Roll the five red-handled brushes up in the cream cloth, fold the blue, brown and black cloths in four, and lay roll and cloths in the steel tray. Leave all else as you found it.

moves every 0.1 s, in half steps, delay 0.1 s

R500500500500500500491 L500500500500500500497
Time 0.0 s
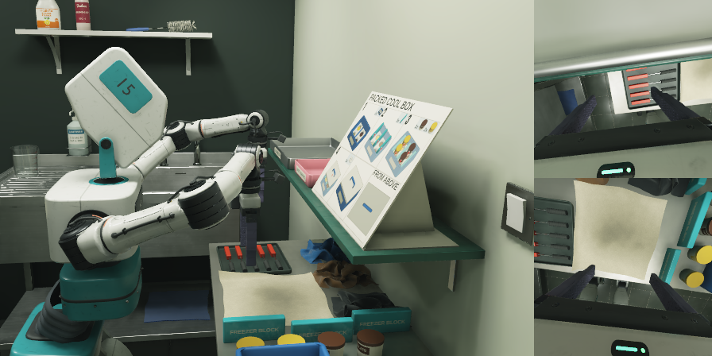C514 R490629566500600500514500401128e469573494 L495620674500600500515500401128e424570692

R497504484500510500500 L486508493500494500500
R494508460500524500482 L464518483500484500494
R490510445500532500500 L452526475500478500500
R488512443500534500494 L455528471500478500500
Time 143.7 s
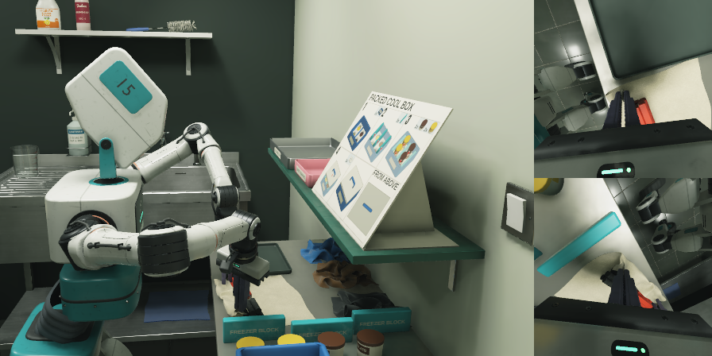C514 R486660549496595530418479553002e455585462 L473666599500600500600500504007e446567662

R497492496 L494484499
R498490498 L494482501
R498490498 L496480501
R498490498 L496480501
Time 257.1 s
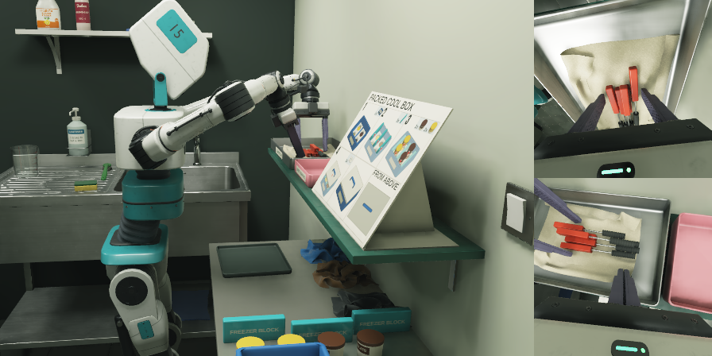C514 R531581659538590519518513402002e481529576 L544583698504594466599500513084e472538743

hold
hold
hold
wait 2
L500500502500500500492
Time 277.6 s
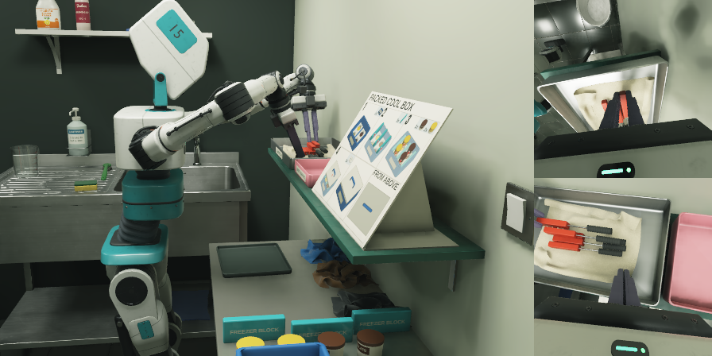C514 R531581659538590519518513402002e480529576 L547579720511594467599493513015e475553749

L493500497501500504500
L491500498
L489500498498500502500
L489500498e497500513
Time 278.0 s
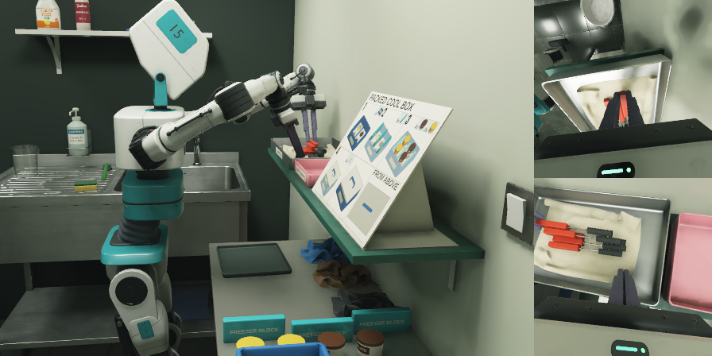C514 R531581659538590519518513402002e480529576 L545579720509594467599495513015e475554749

L487500497498500502500e497498515
L489500496e499498513
L489502498498500502500e498498511
L494502499499500504500e496496503
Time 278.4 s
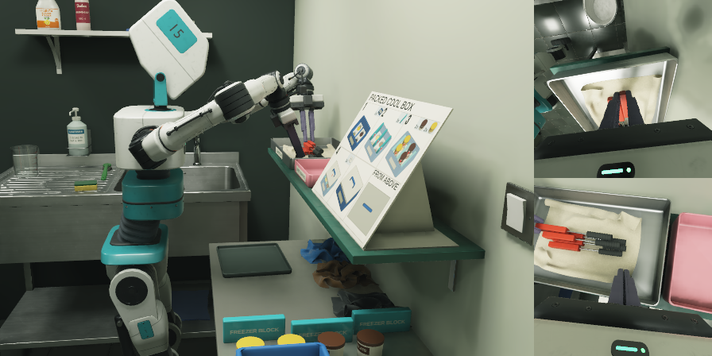C514 R531581659538590519518513402002e481529576 L543579719508594466599497513015e474554751

L496502499e498494502
Le497496505
L498502500
hold
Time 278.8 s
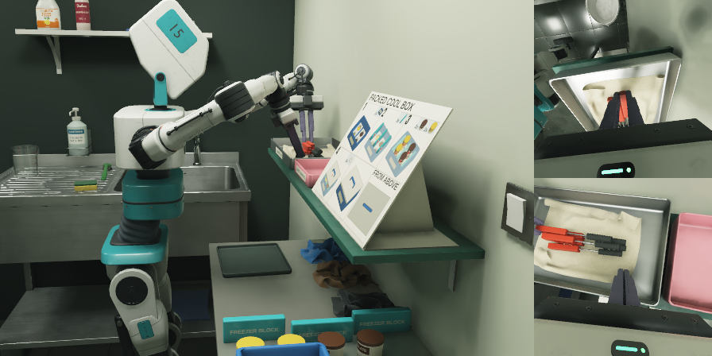C514 R531581659538590519518513402002e481528576 L542579719506594466599498513015e473553752

L500502500
hold
hold
L500502500
L500504500500500500508e497496505
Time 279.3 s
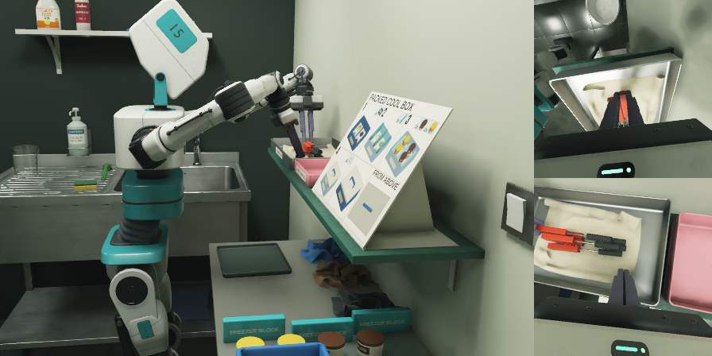C514 R531581659538590519518513402002e481528576 L542579719506594466599498513015e473553753

hold
L498502500500500500511
hold
hold
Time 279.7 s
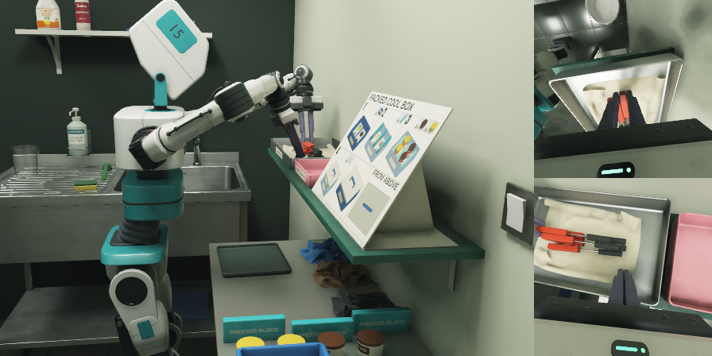C514 R531581659538590519518513402002e480529576 L542580719506594466599498513026e473552754

hold
L500498500500500500507
L500488500
L500478498500500500507
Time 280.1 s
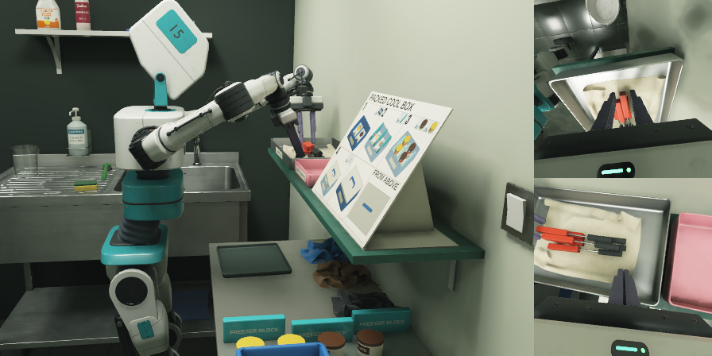C514 R531581659538590519518513402002e480529576 L542580719506594466599498513033e473553754

L499474496
L498476492500500500515
L497486474
L496496452500500502515
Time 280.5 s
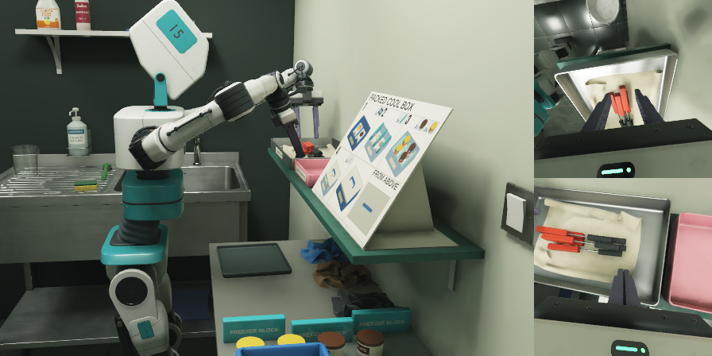C514 R531581659538590519518512402002e480529576 L541574716506594466599498513055e473549751

L497502439
L497504439500500502500
L499512457
L501520477
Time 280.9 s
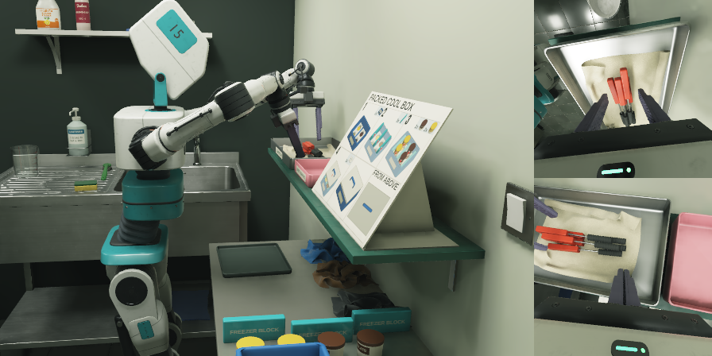C514 R531581659538590519518513402002e480529576 L541575705505594466599499513070e475549746

L501530487
L500534492
L501530494
L501522496
